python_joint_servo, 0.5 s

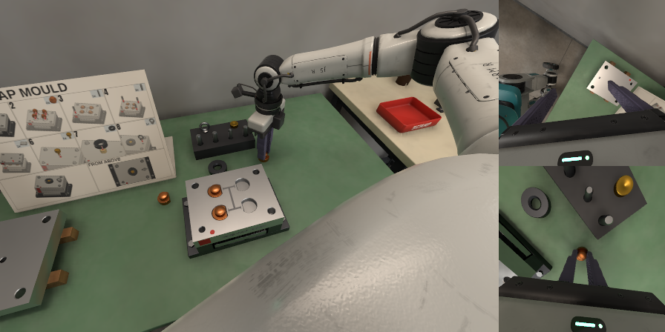R joints 92 55 -112 88 -88 70 8, 493 -345 29, 0 0 -100, 43 -90 0, 23. L joints 150 65 -133 115 115 -93 -27, 370 330 271, 0 0 -100, 93 36 0, 128. Torso joints 362. Base. Head -34 50. Camera 133 -43 526, 53 -36 -77, -56 -83 0
right.servo_j([1.614, 0.953, -1.950, 1.541, -1.531, 1.224, 0.132])
right.gripper.move(0.023)
left.servo_j([2.612, 1.139, -2.314, 2.010, 2.011, -1.627, -0.469])
left.gripper.move(0.128)
torso.move(0.362)
base.move(0.000, 0.000, 0.000)
head.move(-0.598, 0.880)

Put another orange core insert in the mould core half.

right.servo_j([1.683, 0.964, -1.964, 1.572, -1.501, 1.270, -0.081])
right.gripper.move(0.000)
left.servo_j([2.611, 1.139, -2.314, 2.011, 2.010, -1.626, -0.469])
head.move(-0.596, 0.880)
